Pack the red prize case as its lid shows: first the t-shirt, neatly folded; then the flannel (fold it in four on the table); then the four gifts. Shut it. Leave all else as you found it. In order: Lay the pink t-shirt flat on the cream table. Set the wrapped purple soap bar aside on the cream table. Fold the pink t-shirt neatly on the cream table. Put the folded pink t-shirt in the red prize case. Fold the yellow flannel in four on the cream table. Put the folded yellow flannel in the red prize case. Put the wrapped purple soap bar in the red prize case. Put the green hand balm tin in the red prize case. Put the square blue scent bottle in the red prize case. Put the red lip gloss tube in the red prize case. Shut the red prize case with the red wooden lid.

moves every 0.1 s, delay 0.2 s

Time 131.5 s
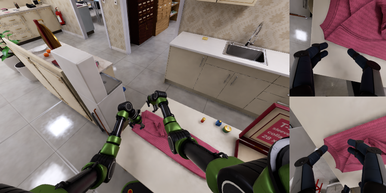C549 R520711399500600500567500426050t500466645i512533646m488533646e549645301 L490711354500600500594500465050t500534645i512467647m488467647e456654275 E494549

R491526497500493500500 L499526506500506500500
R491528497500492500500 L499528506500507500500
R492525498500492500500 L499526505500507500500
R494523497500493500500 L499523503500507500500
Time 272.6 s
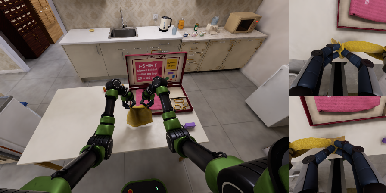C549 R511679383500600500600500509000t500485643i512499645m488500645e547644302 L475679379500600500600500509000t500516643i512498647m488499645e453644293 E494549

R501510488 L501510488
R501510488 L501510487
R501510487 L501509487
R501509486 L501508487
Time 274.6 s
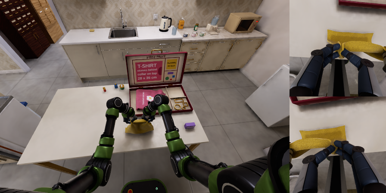C549 R513696361500600500600500509000t500485643i512499645m488500645e551657280 L477696357500600500600500509000t500516643i512498647m488499645e452656271 E494549

R502515483 L501515483
R501514484 L502515484
R501515484 L501515484
R501515485 L501515484
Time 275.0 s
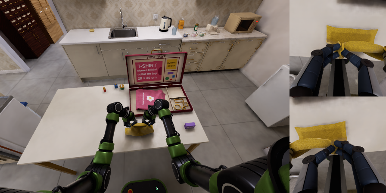C549 R514701356500600500600500509000t500485643i512499645m488500645e553658274 L477701352500600500600500509000t500516643i512498647m488499645e452658265 E494549

R501516485 L501515485
R501514486 L501515486
R501510489 L501511490
R501506493
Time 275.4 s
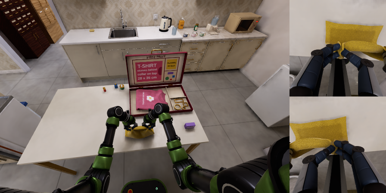C549 R514705351500600500600500509000t500485643i512499645m488500645e554660270 L478705348500600500600500509000t500516643i512498647m488499645e451659261 E494549

hold
hold
hold
hold
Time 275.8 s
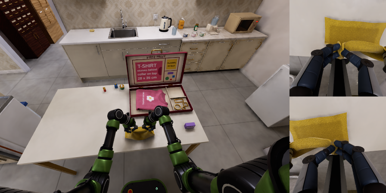C549 R514708349500600500600500509000t500485643i512499645m488500645e554660267 L478708346500600500600500509000t500516643i512498647m488499645e451660258 E494549

R500502499 L500501499
R500504500 L500504499
R500507501 L500507500
R500508502 L500508501
R500509503 L500508502
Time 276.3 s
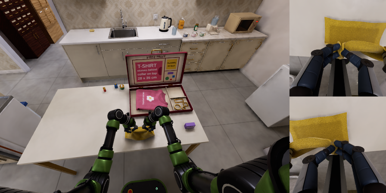C549 R514709349500600500600500509000t500485643i512499645m488500645e554660267 L478709346500600500600500509000t500516643i512498647m488499645e451660258 E494549

R500509503 L500509502
R499509504 L500509503
R499509504 L499510503
R499510506 L499510505
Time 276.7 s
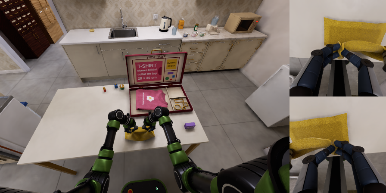C549 R514712350500600500600500509000t500485643i512499645m488500645e554660268 L478711346500600500600500509000t500516643i512498647m488499645e451660259 E494549

R499510507 L498510506
R498511509 L498510509
R498510510 L498511510
R498511511 L498511511
